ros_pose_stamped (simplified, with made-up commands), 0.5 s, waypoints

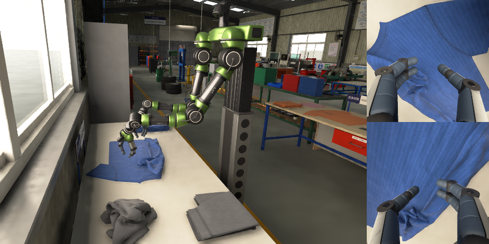R 538 -245 123, 0 0 -100, -86 -52 0, 35, tips 0 -26 146, 12 26 146, -12 25 146. L 657 73 123, 0 0 -100, 71 -71 0, 39, tips 0 29 145, 12 -28 146, -12 -28 147. Base. Camera 744 1498 746, -28 -92 -28, -96 29 3
right_pose: {position: {x: 0.5382, y: -0.2454, z: 0.1235}, orientation: {x: 0.871, y: -0.492, z: 0.000, w: 0.002}}
right_gripper: {position: 0.0346}
right_thumb: {thumb_x: 0.0000, thumb_y: -0.0263, thumb_z: 0.1456}
right_index: {index_x: 0.0115, index_y: 0.0256, index_z: 0.1463}
right_middle: {middle_x: -0.0115, middle_y: 0.0251, middle_z: 0.1463}
left_pose: {position: {x: 0.6567, y: 0.0730, z: 0.1226}, orientation: {x: -0.924, y: -0.383, z: -0.001, w: 0.001}}
left_gripper: {position: 0.0394}
left_thumb: {thumb_x: 0.0000, thumb_y: 0.0286, thumb_z: 0.1451}
left_index: {index_x: 0.0115, index_y: -0.0278, index_z: 0.1465}
left_middle: {middle_x: -0.0115, middle_y: -0.0280, middle_z: 0.1467}
base: {forward: 0.0000, left: 0.0000, turn_left: 0.000}

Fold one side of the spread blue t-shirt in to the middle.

right_pose: {position: {x: 0.5288, y: -0.1025, z: 0.1022}, orientation: {x: 0.981, y: -0.195, z: 0.002, w: 0.001}}
right_gripper: {position: 0.0360}
right_thumb: {thumb_x: 0.0000, thumb_y: -0.0271, thumb_z: 0.1458}
right_index: {index_x: 0.0115, index_y: 0.0264, index_z: 0.1464}
right_middle: {middle_x: -0.0115, middle_y: 0.0257, middle_z: 0.1465}
left_pose: {position: {x: 0.5841, y: 0.0366, z: 0.1019}, orientation: {x: -0.995, y: -0.103, z: 0.001, w: 0.000}}
left_gripper: {position: 0.0396}
left_thumb: {thumb_x: 0.0000, thumb_y: 0.0287, thumb_z: 0.1451}
left_index: {index_x: 0.0115, index_y: -0.0280, index_z: 0.1464}
left_middle: {middle_x: -0.0115, middle_y: -0.0279, middle_z: 0.1466}
base: {forward: 0.0001, left: 0.0001, turn_left: 0.000}
